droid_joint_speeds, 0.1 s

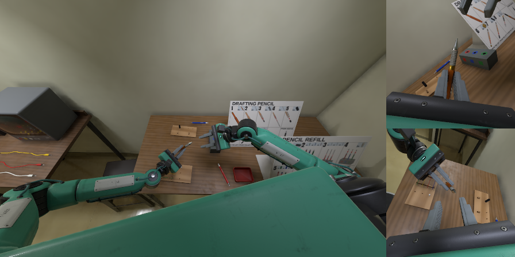R joints 8 51 -26 132 -112 55 127, 440 -144 222, 31 73 -61, 91 -4 42, 34. L joints 47 35 -102 113 -54 -39 -110, 475 -45 139, 65 -75 -15, -68 -47 -57, 12. Torso joints 741. Camera 127 -19 745, 60 -15 -78, -24 -97 0

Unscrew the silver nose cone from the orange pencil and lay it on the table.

[0.27, -0.41, -0.12, -0.18, -0.10, 0.65, 1.39, 0.69, 0.06, 0.01, -0.05, 0.02, 0.09, 0.03, -0.15, 1.00, 0.002]
